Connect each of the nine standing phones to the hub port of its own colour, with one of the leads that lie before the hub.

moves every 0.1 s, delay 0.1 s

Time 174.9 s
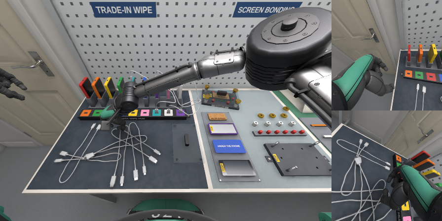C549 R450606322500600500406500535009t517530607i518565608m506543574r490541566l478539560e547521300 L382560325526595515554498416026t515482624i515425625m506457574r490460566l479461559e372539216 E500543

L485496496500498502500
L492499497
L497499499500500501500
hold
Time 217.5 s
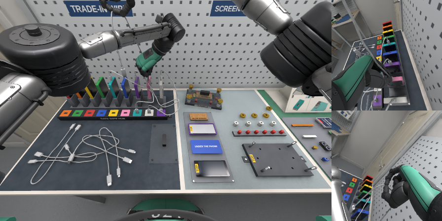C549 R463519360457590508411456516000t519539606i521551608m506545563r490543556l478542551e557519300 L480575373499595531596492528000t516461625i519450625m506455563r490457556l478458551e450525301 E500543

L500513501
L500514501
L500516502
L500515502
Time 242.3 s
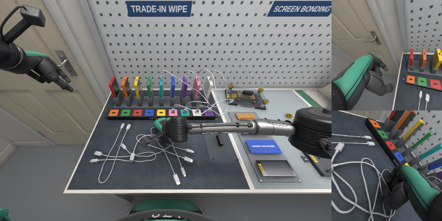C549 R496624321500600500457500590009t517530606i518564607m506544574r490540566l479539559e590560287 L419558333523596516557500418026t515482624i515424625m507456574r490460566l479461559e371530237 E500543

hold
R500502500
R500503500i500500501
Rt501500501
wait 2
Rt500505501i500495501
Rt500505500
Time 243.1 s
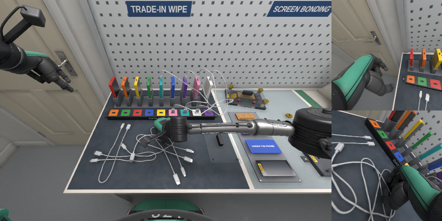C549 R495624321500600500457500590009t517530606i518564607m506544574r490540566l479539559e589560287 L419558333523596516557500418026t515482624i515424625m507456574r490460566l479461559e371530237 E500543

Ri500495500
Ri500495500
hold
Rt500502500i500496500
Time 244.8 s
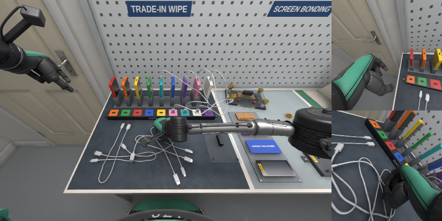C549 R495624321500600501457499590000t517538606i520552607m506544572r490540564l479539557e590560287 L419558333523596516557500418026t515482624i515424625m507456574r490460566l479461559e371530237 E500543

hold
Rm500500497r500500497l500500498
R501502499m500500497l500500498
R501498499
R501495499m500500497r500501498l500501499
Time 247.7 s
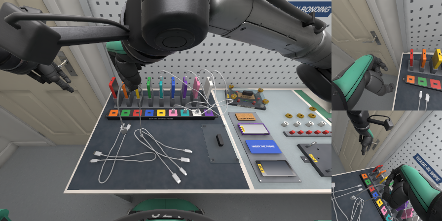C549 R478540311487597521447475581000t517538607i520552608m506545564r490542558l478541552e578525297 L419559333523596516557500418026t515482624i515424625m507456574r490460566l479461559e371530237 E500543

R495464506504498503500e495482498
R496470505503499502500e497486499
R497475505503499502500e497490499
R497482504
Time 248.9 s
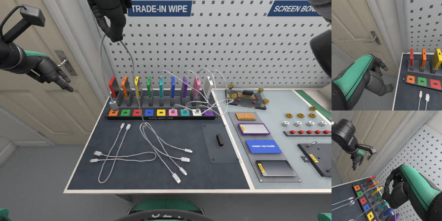C549 R474519315481594527445467577000t517538607i520552608m506545564r490542558l478541552e574516297 L419558333523596516557500418026t515482624i515424625m507456574r490460566l479461559e371530237 E500543

hold
hold
hold
hold
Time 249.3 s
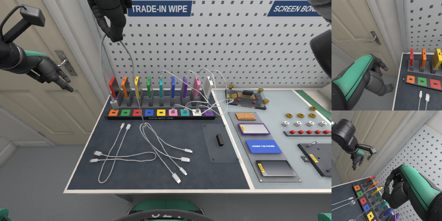C549 R474519315481594527445467577000t517538607i520552608m506545564r490542558l478541552e574516297 L419558333523596516557500418026t515482624i515424625m507456574r490460566l479461559e371530237 E500543

hold
hold
hold
hold
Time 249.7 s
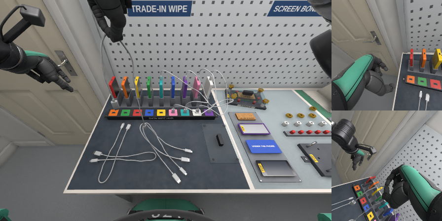C549 R474519315481594527445467577000t517538607i520552608m506545564r490542558l478541552e574516297 L419558333523596516557500418026t515482624i515424625m507456574r490460566l479461559e371530237 E500543

hold
R497502502501500501500
R494506504
R489511507502500502500
R486515509502500502500
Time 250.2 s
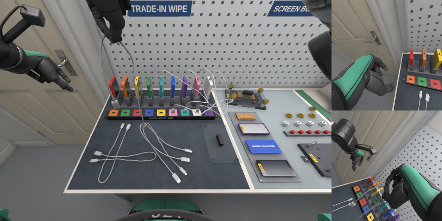C549 R473520316481594528445466577000t517538607i520552608m506545564r490542558l478541552e574517297 L419558333523596516557500418026t515482624i515424625m507456574r490460566l479461559e371530237 E500543

R484518510
R484521510499500499500
R485523510497500498500
R486524509496500497500
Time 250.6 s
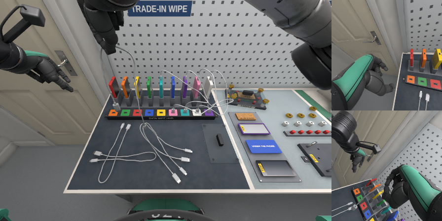C549 R467527320480594529446465576000t517538607i520552608m506545564r490542558l478541552e570520299 L419558333523596516557500418026t515482624i515424625m507456574r490460566l479461559e371530237 E500543

R488525508495500497500
R490525507496500497500
R492522506497500498500e493504501
R494517504498500498500e495503501
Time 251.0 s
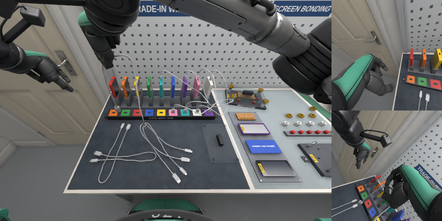C549 R462538323484596523444472578000t517538607i520552608m506545564r490542558l478541552e566524300 L419558333523596516557500418026t515482624i515424625m507456574r490460566l479461559e371530237 E500543

R496512503498500499500e496504501
R498510501e498505501
R503504497
R510501493
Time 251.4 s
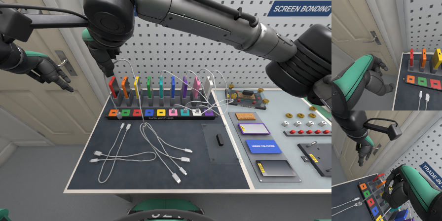C549 R461543325486597520444475579000t517538607i520552608m506545564r490542558l478541552e564525300 L419558333523596516557500418026t515482624i515424625m507456574r490460566l479461559e371530237 E500543

R514500490
R515499490
R515499490
R515500491
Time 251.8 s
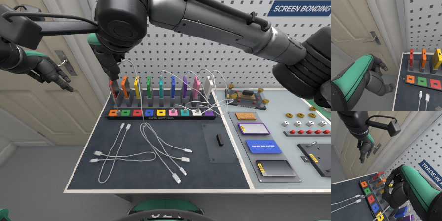C549 R465544321485597521444475579000t517538607i520552608m506545564r490542558l478541552e568526300 L419558333523596516557500418026t515482624i515424625m507456574r490460566l479461559e371530237 E500543

R514500491
R513499491
R509494494
R505489497
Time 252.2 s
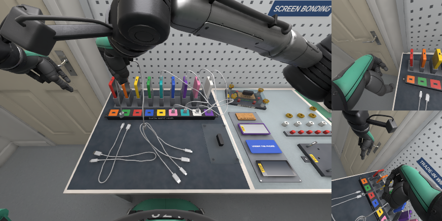C549 R471544318485597521444475579000t517538607i520552608m506545564r490542558l478541552e574527299 L419558333523596516557500418026t515482624i515424625m507456574r490460566l479461559e371530237 E500543

R502481499501500500500
R502475498502500501500
R502470497503500502500e500485498
R503467497503500502500e500482497
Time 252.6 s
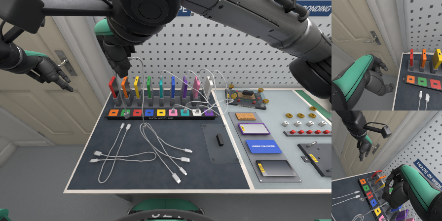C549 R472537317485596522444473578000t517538607i520552608m506545564r490542558l478541552e574524298 L419558333523596516557500418026t515482624i515424625m507456574r490460566l479461559e371530237 E500543

R503468498506500504500
R503470499509500506500
R502478499510500507500
R501483499509500507500
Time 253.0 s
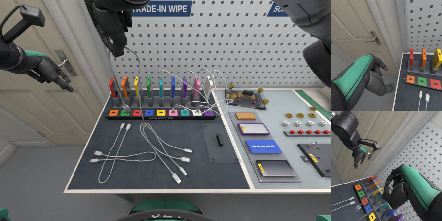C549 R473524316480593529446464576000t517538607i520552608m506545564r490542558l478541552e575519297 L419558333523596516557500418026t515482624i515424625m507456574r490460566l479461559e371530237 E500543

R500490499506500505500
R500493500504500503500
R500496500502500502500
hold
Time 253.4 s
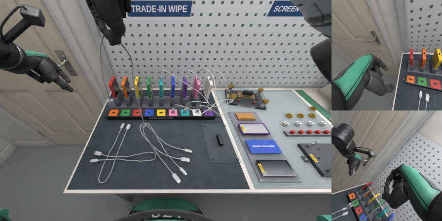C549 R473519316473588538449453572000t517538607i520552608m506545564r490542558l478541552e577519296 L419558333523596516557500418026t515482624i515424625m507456574r490460566l479461559e371530237 E500543

hold
hold
hold
hold
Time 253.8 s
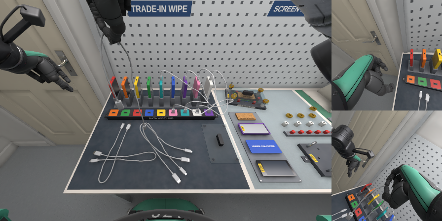C549 R473519316472588539449452572000t517538607i520552608m506545564r490542558l478541552e577519296 L419558333523596516557500418026t515482624i515424625m507456574r490460566l479461559e371530237 E500543

hold
hold
hold
hold
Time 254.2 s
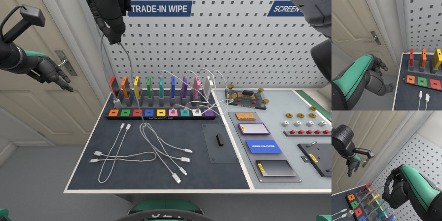C549 R473519316472588539449452572000t517538607i520552608m506545564r490542558l478541552e578519296 L419558333523596516557500418026t515482624i515424625m507456574r490460566l479461559e371530237 E500543

hold
hold
hold
hold
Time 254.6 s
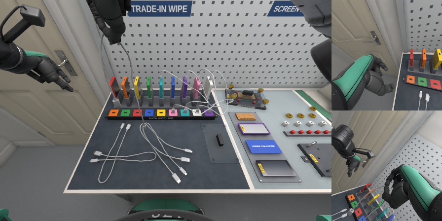C549 R473519316472588539449452572000t517538607i520552608m506545564r490542558l478541552e577519296 L419558333523596516557500418026t515482624i515424625m507456574r490460566l479461559e371530237 E500543

hold
hold
hold
hold
R497503502499500499500
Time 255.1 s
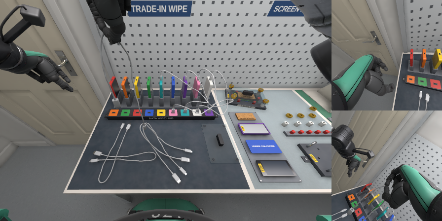C549 R473519316472588539449452572000t517538607i520552608m506545564r490542558l478541552e577519296 L419558333523596516557500418026t515482624i515424625m507456574r490460566l479461559e371530237 E500543

R493508505497499498500
R488514508495498496500
R485518510494497495500
R483524512492497493500
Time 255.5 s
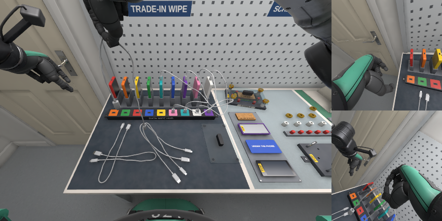C549 R470522318474590535447457573000t517538607i520552608m506545564r490542558l478541552e575520297 L419558333523596516557500418026t515482624i515424625m507456574r490460566l479461559e371530237 E500543

R483529512490497492500
R485531511490497492500
R487532509491497493500e487506503
R489529507493498494500e487507503
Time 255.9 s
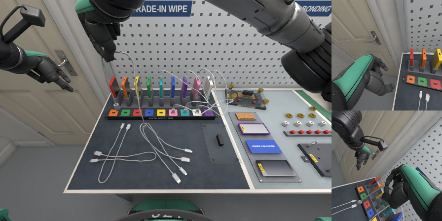C549 R464533322483596522440472575000t517538607i520552608m506545564r490542558l478541552e568523299 L419558333523596516557500418026t515482624i515424625m507456574r490460566l479461559e371530237 E500543

R492525505494499495500e491505502
R495520504495499497500e492508502
R497512503497499498500e496505501
R503509499498499498500e503503500
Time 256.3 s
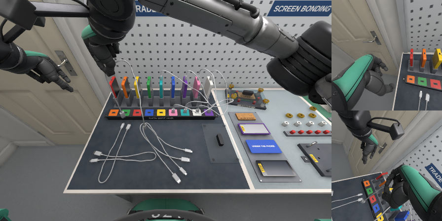C549 R461544324490599513436484575000t517538607i520552608m506545564r490542558l478541552e564525300 L419558333523596516557500418026t515482624i515424625m507456574r490460566l479461559e371530237 E500543

R510506495499499498500e509502499
R518507491498498498500
R524510488497498498500
R527511489497498497500
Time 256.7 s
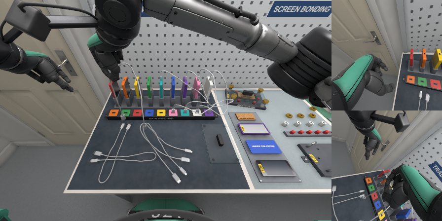C549 R464548323492599510435488575000t517538607i520552608m506545564r490542558l478541552e567527300 L419558333523596516557500418026t515482624i515424625m507456574r490460566l479461559e371530237 E500543

R527511489497498497500
R526511489497498497500
R526511488497498497500
R527510489497498497500
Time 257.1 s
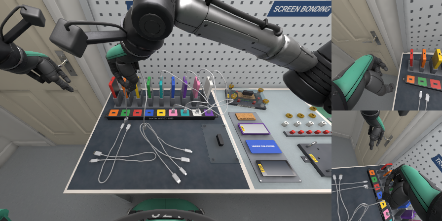C549 R475552318495600505432493573000t517538607i520552608m506545564r490542558l478541552e576530298 L419558333523596516557500418026t515482624i515424625m507456574r490460566l479461559e371530237 E500543

R528509490498498498500
R529509491498498498500
R529508491498498498500e527503487
R529507491
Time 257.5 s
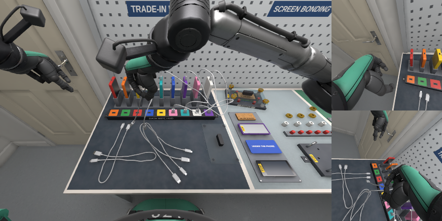C549 R487556313498600502430497571000t517538607i520552608m506545564r490542558l478541552e587533294 L419558333523596516557500418026t515482624i515424625m507456574r490460566l479461559e371530237 E500543

R529506492499499498500
R530503494
R530502495
R529501495
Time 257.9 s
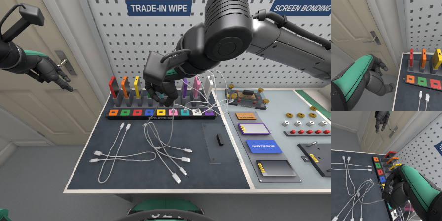C549 R499558310500600501429499570000t517538607i520552608m506545564r490542558l478541552e598534287 L419558332523596516557500418026t515482624i515424625m507456574r490460566l479461559e371530237 E500543

R526500496
R519499497
R513500498
hold
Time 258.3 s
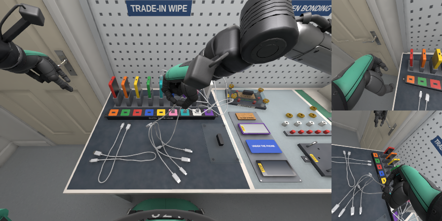C549 R509559308500600500429500570000t517538607i520552608m506545564r490542558l478541552e607536279 L419558332523596516557500418026t515482624i515424625m507456574r490460566l479461559e371530237 E500543

hold
R500499500
hold
hold
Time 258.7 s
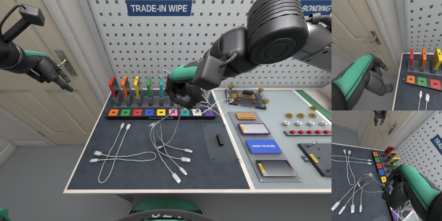C549 R510559308500600500429500570000t517538607i520552608m506545564r490542558l478541552e608536278 L419558332523596516557500418026t515482624i515424625m507456574r490460566l479461559e371530237 E500543

hold
hold
hold
hold
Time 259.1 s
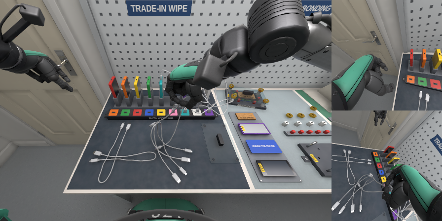C549 R511559308500600500429500570000t517538607i520552608m506545564r490542558l478541552e608536278 L419558332523596516557500418026t515482624i515424625m507456574r490460566l479461559e371530237 E500543

hold
R502495500
R504488501501500501500
R507480502
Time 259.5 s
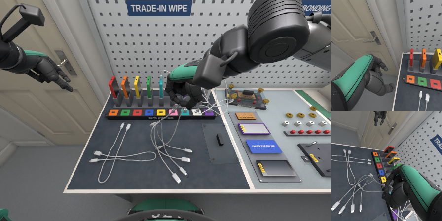C549 R511558308500600500429500570000t517538607i520552608m506545564r490542558l478541552e609535278 L419558332523596516557500418026t515482624i515424625m507456574r490460566l479461559e371530237 E500543

R509475502502500502500e506489493
R509472503502500502500
R509470503503500503500
R508470503503500503500
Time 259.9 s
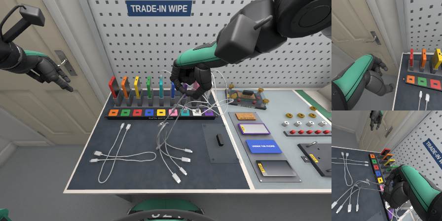C549 R514549309498600503429496570000t517538607i520552608m506545564r490542558l478541552e611532275 L419558333523596516557500418026t515482624i515424625m507456574r490460566l479461559e371530237 E500543

R508470504504500504500
R506470505505500505500
R505469505505500506500
R504469505506500506500
